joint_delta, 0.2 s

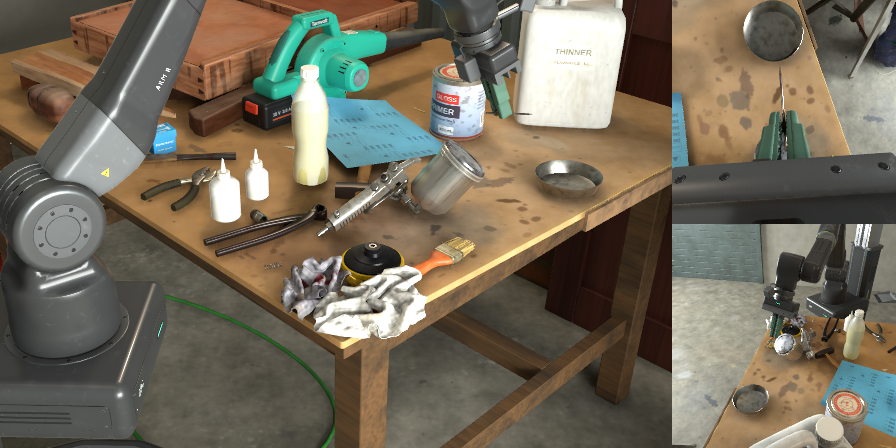R joints -36 46 55 -8 57 11, 683 337 178, 36 12 -93, 45 -89 6, 5. Torso joints 308. Camera 446 -974 718, -2 87 -50, 100 2 0

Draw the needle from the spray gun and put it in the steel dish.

R492568422454489613495
